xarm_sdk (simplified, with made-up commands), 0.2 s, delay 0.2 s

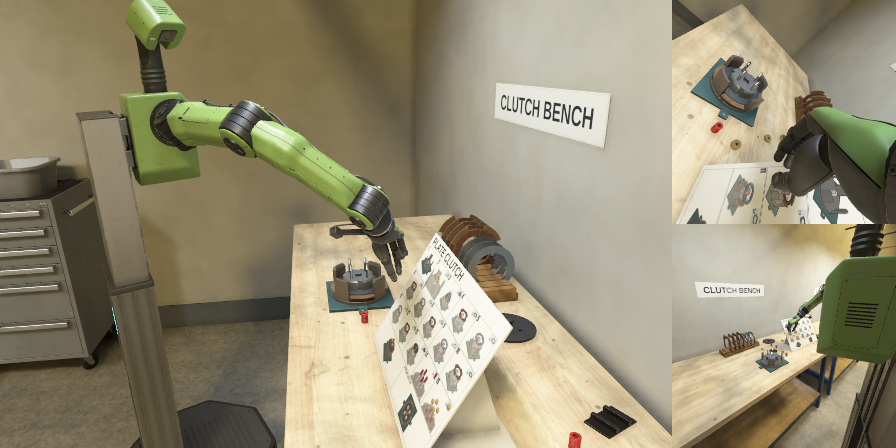R 398 -618 187, 22 -15 -96, 67 74 4, 13, tips 15 33 124, 24 60 125, 6 60 125, -10 40 66. Base. Camera -191 -1443 646, 45 83 -32, 87 -49 -5
arm.set_servo_cartesian([398.3, -617.6, 186.7, 177.8, 15.2, 137.3])
arm.set_gripper_position(112)
arm.move_thumb(14.8, 32.6, 124.5)
arm.move_index(23.8, 60.3, 125.0)
arm.move_middle(6.3, 60.4, 125.4)
arm.move_ring(-9.9, 40.1, 65.9)
base.move(0.0, 0.0, 0.0)

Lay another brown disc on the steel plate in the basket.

arm.set_servo_cartesian([395.4, -619.9, 186.2, 177.8, 15.2, 137.2])
arm.set_gripper_position(111)
arm.move_thumb(14.8, 32.7, 124.5)
arm.move_index(23.6, 60.3, 125.7)
arm.move_middle(6.3, 60.2, 125.3)
arm.move_ring(-9.9, 40.1, 66.0)
base.move(-34.6, -1.2, 4.6)
